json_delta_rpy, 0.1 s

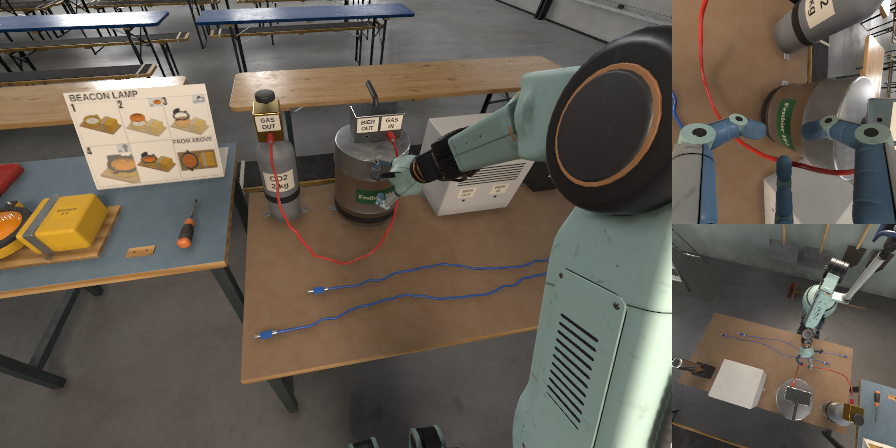R 589 -23 272, 59 28 -76, 76 -49 42, 42, tips 0 -30 133, 25 14 133, -25 15 133. Base. Head -10 48. Camera 52 196 755, 66 -12 -74, -17 -98 0

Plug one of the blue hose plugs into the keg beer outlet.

{"arm": {"position": {"x": -5.5, "y": 7.3, "z": -9.9}, "rotation": {"roll": -0.4, "pitch": 0.5, "yaw": 3.9}}}
